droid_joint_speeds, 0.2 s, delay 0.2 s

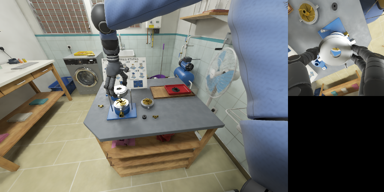R joints 133 16 -114 108 -67 35 39, 670 32 190, 1 0 -100, -78 63 -1, 91, tips 0 -60 176, 15 55 178, -15 53 178. Torso joints 495. Base. Head -12 36. Camera 141 -20 507, 80 -16 -58, -20 -98 0

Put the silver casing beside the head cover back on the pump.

[-0.16, 0.01, 0.04, 0.03, -0.03, -0.16, 0.03, 0.50, 0.000, 0.000, 0.000, 0.000, 0.000, 0.000, 0.000, 0.000, 0.000, -0.002, 0.000, 0.000, 0.00, 0.00, 0.00]
